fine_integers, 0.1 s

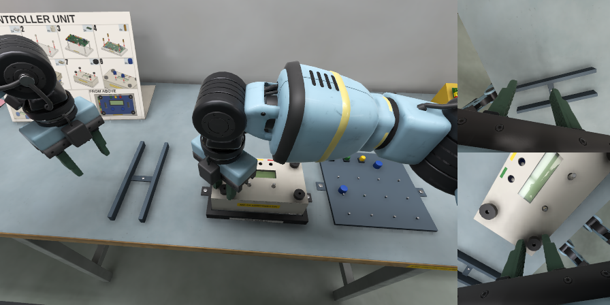R 437 31 891, 0 0 -100, -62 -78 0, 28. L 471 319 917, -1 0 -100, 87 -48 -1, 55. Base. Head 4 50. Camera 196 5 1291, 64 5 -77, 7 -100 0
43650,3141,89142,-29663,10331,-63,2813,47060,31911,91652,-26984,-15909,130,5518,0,0,0,706,8713

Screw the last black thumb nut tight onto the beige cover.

43656,3120,89038,-31273,3202,66,3512,47035,31926,91687,-27005,-15882,107,5518,19,14,-1,701,8714
